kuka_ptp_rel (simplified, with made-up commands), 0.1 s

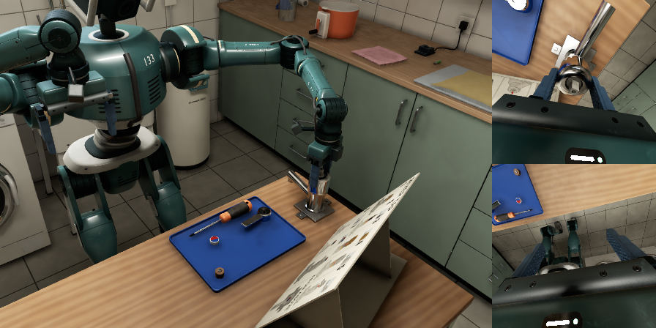R joints 126 51 -89 111 -57 108 -114, 350 -207 366, 0 0 -100, 0 -100 0, 110. L joints 98 59 -105 88 -85 81 -138, 499 362 117, 1 -1 -100, -24 97 -2, 56. Torso joints 409. Base. Camera 1101 -418 821, -63 53 -57, 62 78 5

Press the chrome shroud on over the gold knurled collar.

R: PTP_REL {A1 0.00, A2 0.05, A3 0.00, A4 0.08, A5 0.00, A6 -0.03, A7 0.02}
L: PTP_REL {A1 -0.02, A2 0.03, A3 0.01, A4 0.06, A5 -0.03, A6 -0.02, A7 0.04}
L: GRIP(46.0)
